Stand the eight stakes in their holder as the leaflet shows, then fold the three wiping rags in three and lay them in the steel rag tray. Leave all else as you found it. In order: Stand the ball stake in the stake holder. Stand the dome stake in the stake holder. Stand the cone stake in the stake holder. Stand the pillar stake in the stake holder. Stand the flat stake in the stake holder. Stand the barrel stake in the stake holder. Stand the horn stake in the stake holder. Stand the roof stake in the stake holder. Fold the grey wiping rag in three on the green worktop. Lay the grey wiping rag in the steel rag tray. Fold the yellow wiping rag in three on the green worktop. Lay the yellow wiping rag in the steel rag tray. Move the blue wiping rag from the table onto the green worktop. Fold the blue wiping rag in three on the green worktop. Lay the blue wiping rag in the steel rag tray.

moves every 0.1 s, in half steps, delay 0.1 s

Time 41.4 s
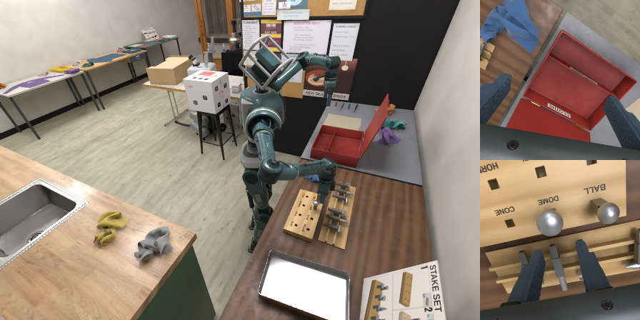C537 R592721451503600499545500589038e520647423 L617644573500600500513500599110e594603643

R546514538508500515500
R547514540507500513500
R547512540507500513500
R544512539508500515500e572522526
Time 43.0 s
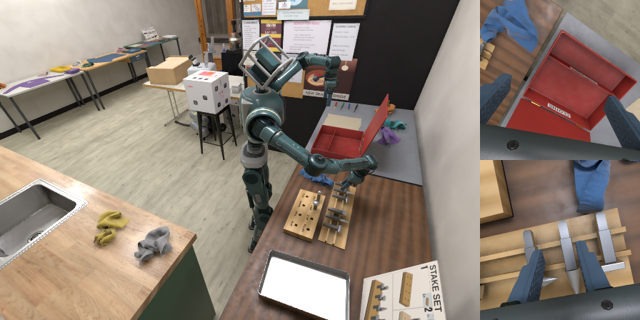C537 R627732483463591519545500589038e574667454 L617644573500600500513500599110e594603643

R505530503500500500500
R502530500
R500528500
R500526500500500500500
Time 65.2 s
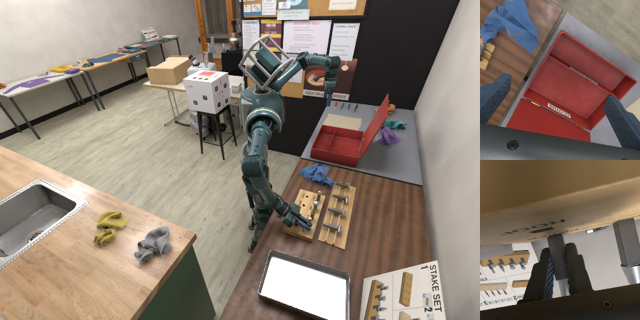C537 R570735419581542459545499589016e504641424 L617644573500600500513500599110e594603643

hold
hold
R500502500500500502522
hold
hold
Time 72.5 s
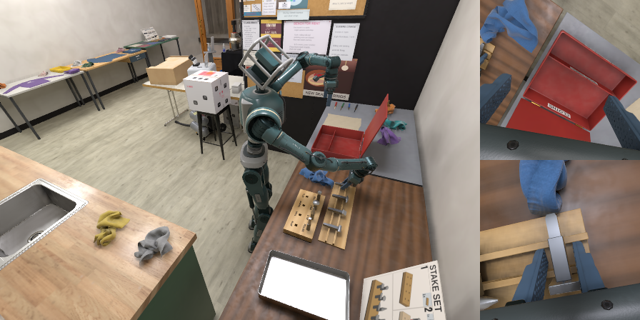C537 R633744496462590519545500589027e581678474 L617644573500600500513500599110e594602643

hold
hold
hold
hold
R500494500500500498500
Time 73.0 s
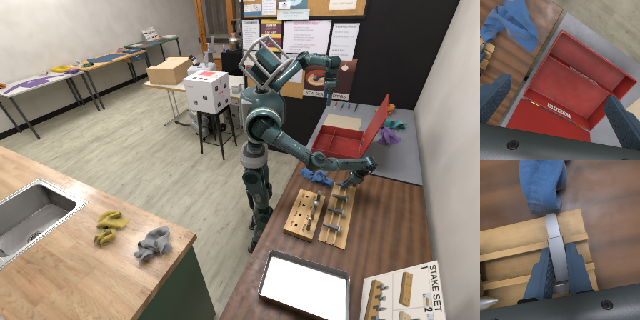C537 R633744496462590519545500589016e581678474 L617644573500600500513500599110e594602643

R500486500
R500476500498500499500
R500470500497500497500
R498468499497500495500
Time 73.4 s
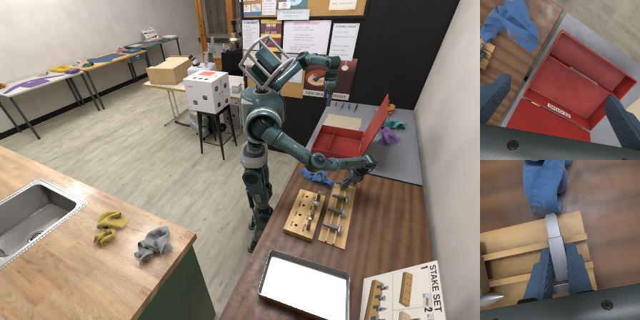C537 R633741496464591518545500589016e580678472 L617644573500600500513500599110e594602643

R493468496496500493500e483496465
R486472495495500489500e475500457
R478478493492500483500e463506449
R471482491489500480500e456508447
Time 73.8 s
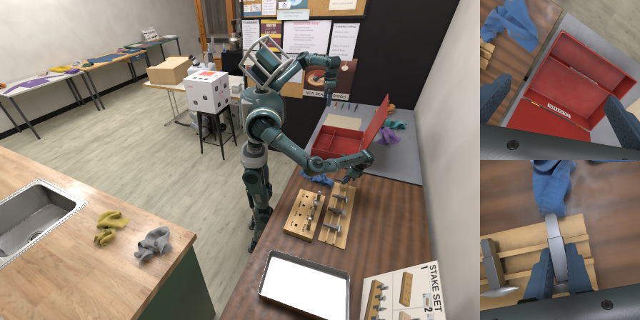C537 R631734495471595515545500589016e576678465 L618644573500600500513500599110e594602643

R469480491488500478500e454504447
R469482491488500478500
R467484492488498476500
R469488491488498474500
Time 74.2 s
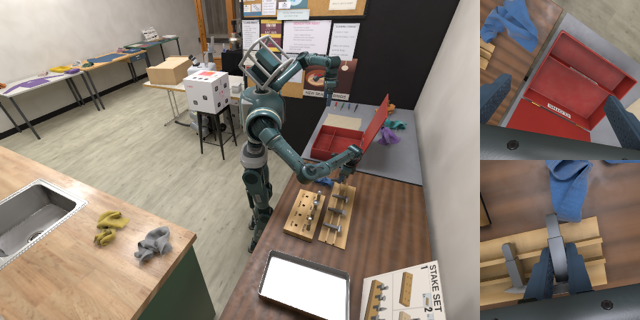C537 R625731493488599506546500589016e567679453 L617644573500600500513500599110e594603643

R469492489486500477500
R469494491486500477500
R469494491486500475500
R469494491488500474500
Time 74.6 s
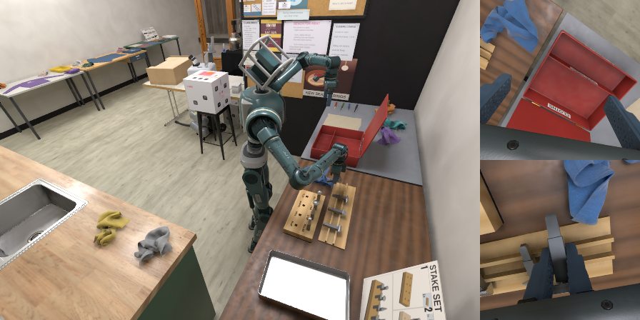C537 R618729490508600496545500589016e557679445 L618644573500600500513500599110e594603643

R471494491488500474500
R471494491486500475500
R469494491486500477500
R469492491486500477500
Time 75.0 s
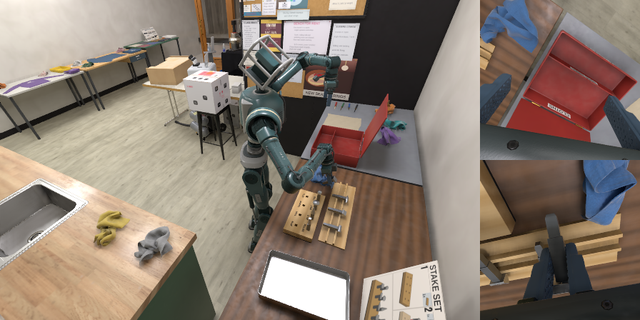C537 R611728488528595486546500589016e547678439 L617644573500600500513500599110e594603643

R469494489486500475500
R469494489486500475500
R469494489488498474500
R469496489488500474500
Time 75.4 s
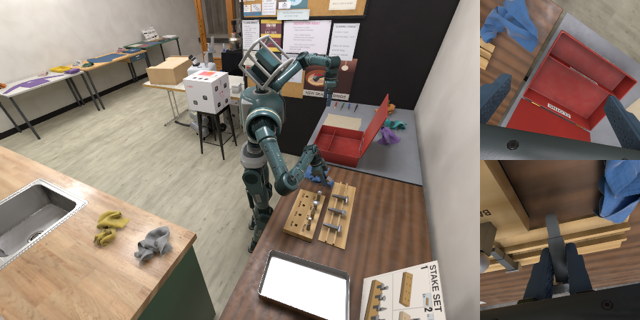C537 R603726485548584476545500589016e537677434 L617644573500600500513500599110e594603643

R468498487486500475500
R468498485486500477500
R466498486486500477500
R466498486488500474500
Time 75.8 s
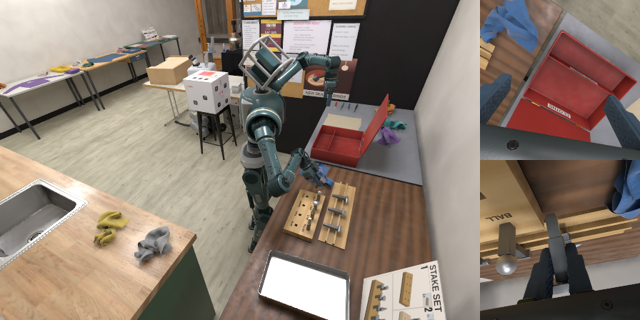C537 R596726482563571468545500589016e529677432 L617644573500600500513500599110e594603643

R468496485488500476500
R470496487488500478500
R470496485489500480500
R469494483490500484500
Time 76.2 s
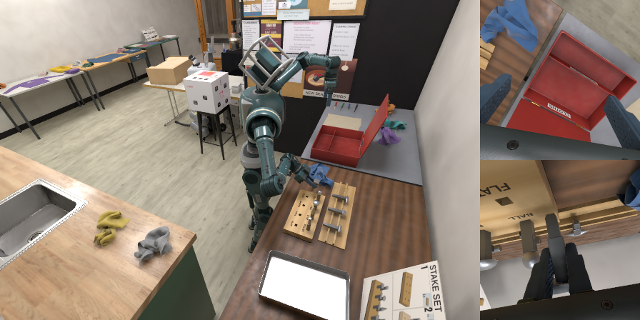C537 R589726479573558463545500589016e523676431 L617644573500600500513500599110e594603643

R471492482492500485500
R475494483495500487500
R477496483494500491500
R482500486494500493500
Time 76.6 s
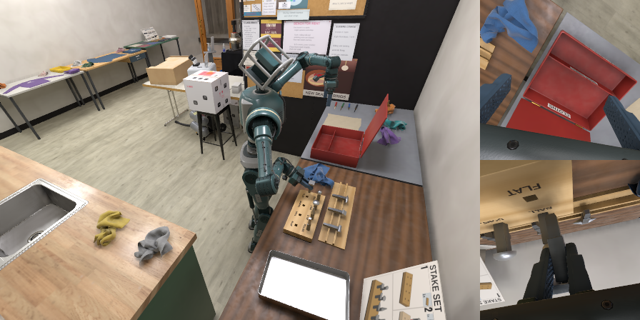C537 R583725475579547460545500589016e517672429 L617644573500600500513500599110e594603643

R487506491496500493500
R492510494
R495512497499500496500e504502501
R498510499
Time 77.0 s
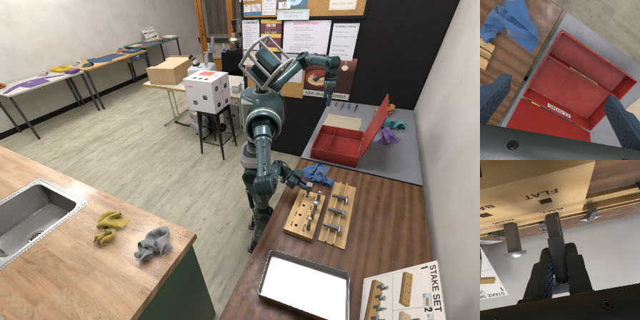C537 R581727473581543459545500589016e516672429 L617644573500600500513500599110e594602643

R500506498
R500504498
hold
hold
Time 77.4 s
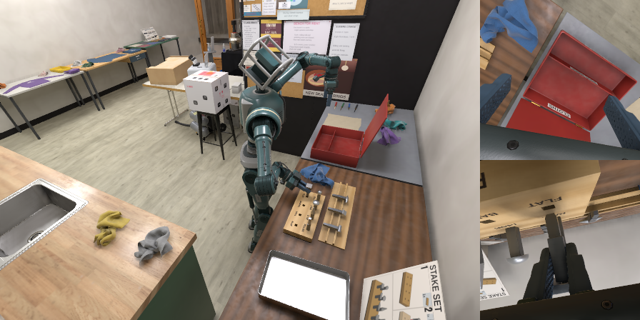C537 R581728473581543459545500589016e516672429 L617644573500600500513500599110e594602643

R498502500
R498504500
R498506500
R498506500
R500506500
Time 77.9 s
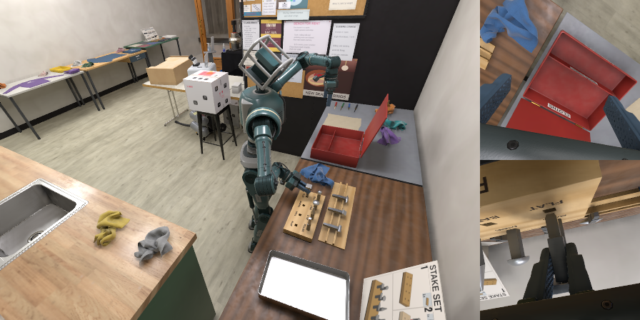C537 R580729473581543459545500589016e516673430 L617644573500600500513500599110e594602643

R500508500
R500508500
R500508502500500498500
R500510502
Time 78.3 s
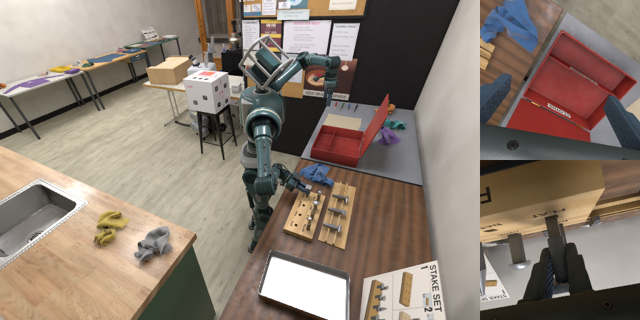C537 R580730473581543459545500589016e516674430 L617644573500600500513500599110e594602643

R500510500
R500508500
R500508500
R500510500
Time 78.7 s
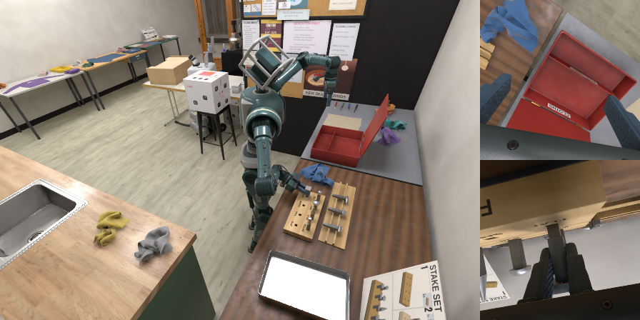C537 R580732473581542459545499589016e516675431 L617644573500600500513500599110e594602643

R500510500
R500510500
R500508500
R500506500
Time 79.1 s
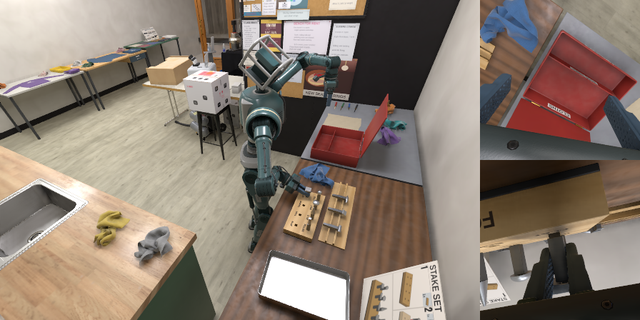C537 R580735473581542459545500589016e516676431 L617644573500600500513500599110e594602643

R500504500
R500502500
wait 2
R500502500500500500522
hold
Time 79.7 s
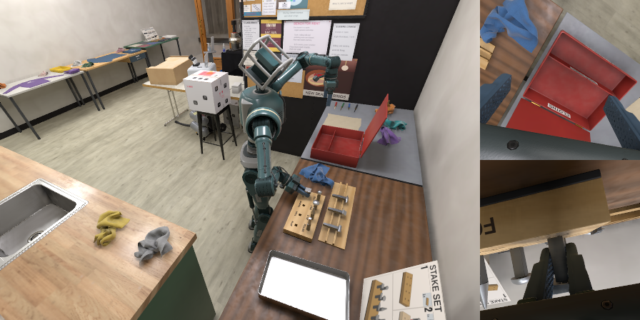C537 R580736473581542459545499589016e516677431 L617644573500600500513500599110e594602643

hold
hold
hold
hold
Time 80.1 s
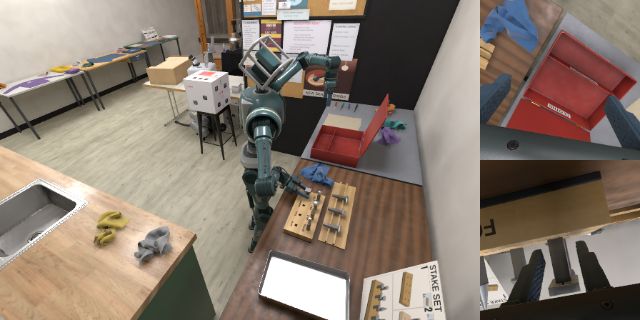C537 R580736473581542459545499589038e516677432 L617644573500600500513500599110e594602643

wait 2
Re510498498
Re522494497
R500500498e528492497
Re530492497
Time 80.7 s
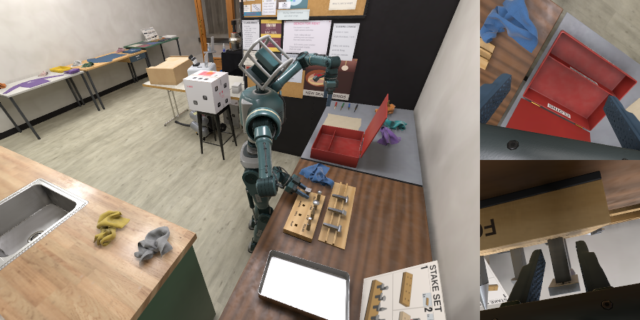C537 R580736473581542459545499589038e520676431 L617644573500600500513500599110e594602643

Re533494498
Re533492498
R500500500500502502500e533492500
Re533494502
